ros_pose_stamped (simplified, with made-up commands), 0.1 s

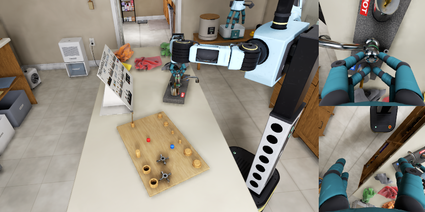R 364 -196 368, 0 0 -100, 0 100 0, 112, tips 19 -66 131, 19 66 131, -19 66 131, -19 -66 131. L 525 156 113, 1 0 -100, 67 75 0, 27, tips 18 20 131, 19 -23 132, -19 -10 128, -19 10 128. Base. Camera -259 1073 767, 58 -55 -61, -71 -70 -4
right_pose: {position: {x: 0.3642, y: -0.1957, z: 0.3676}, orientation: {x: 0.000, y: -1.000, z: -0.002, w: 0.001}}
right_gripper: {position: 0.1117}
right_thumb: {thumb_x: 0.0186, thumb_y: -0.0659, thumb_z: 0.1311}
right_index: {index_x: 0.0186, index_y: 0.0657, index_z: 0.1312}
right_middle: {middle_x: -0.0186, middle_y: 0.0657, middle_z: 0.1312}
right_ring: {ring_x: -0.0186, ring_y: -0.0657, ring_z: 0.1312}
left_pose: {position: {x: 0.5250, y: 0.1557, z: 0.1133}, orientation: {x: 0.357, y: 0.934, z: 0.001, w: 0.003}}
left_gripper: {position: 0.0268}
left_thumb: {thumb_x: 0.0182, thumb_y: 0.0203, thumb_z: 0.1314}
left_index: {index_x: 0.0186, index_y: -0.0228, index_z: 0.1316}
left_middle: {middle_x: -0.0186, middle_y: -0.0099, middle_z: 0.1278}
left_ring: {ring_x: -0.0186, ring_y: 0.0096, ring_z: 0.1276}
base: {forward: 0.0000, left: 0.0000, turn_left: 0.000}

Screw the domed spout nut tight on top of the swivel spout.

right_pose: {position: {x: 0.3624, y: -0.1941, z: 0.3684}, orientation: {x: 0.000, y: -1.000, z: -0.001, w: 0.001}}
left_pose: {position: {x: 0.5175, y: 0.1562, z: 0.1130}, orientation: {x: 0.468, y: 0.884, z: -0.001, w: -0.001}}
left_gripper: {position: 0.0118}
left_thumb: {thumb_x: 0.0191, thumb_y: 0.0124, thumb_z: 0.1292}
left_index: {index_x: 0.0176, index_y: -0.0088, index_z: 0.1276}
left_middle: {middle_x: -0.0186, middle_y: -0.0099, middle_z: 0.1288}
left_ring: {ring_x: -0.0186, ring_y: 0.0096, ring_z: 0.1286}
base: {forward: -0.0001, left: 0.0001, turn_left: 0.001}
